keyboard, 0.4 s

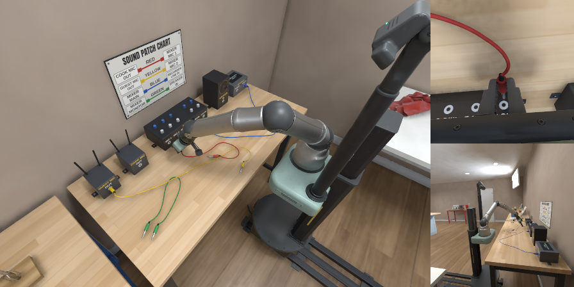R -172 828 709, -37 88 29, -63 -1 -78, 12. Base. Camera 878, 1 74 67, 100 -1 0

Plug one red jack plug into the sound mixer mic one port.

> a8 r1 w10 x12
